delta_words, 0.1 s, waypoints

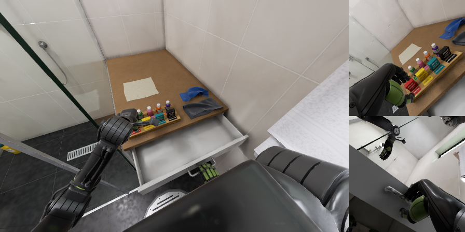R 146 679 185, -42 26 87, -12 -96 24, 31, tips 15 24 124, 20 70 125, 4 70 125, -12 71 121, -27 72 110. L -175 439 316, -5 98 20, 23 20 -95, 36, tips 15 -21 124, 21 -72 125, 4 -72 125, -12 -73 122, -27 -75 109. Base. Head -25 50. Camera 1409, 0 77 64, 100 0 0

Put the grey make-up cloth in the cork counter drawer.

R left 1 close 1t500500500i500500500m500500500r500500500l499501500 L right 0 tipaway 0 close 1t500500500i500499500m500499500r500499500l500500500 B500500500 E499500
